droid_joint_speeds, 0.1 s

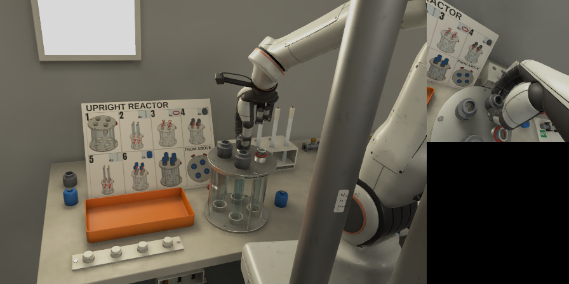R joints -22 -16 135 -43 37 44, 492 122 230, 0 0 -100, 99 -13 0, 32, tips 21 41 176, 34 95 178, 8 94 178, -14 61 79, -31 59 72. Torso joints 494. Base. Camera -405 374 642, 89 -16 -42, -15 -99 7

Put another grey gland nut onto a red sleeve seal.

[-0.34, 0.18, -0.17, -0.81, 0.79, 1.31, 0.87, 0.005, 0.011, -0.005, 0.000, 0.000, 0.000, 0.000, 0.000, 0.000, 0.000, 0.000, 0.000, 0.000, 0.000, 0.000, 0.000, 0.000, 0.000, 0.00]
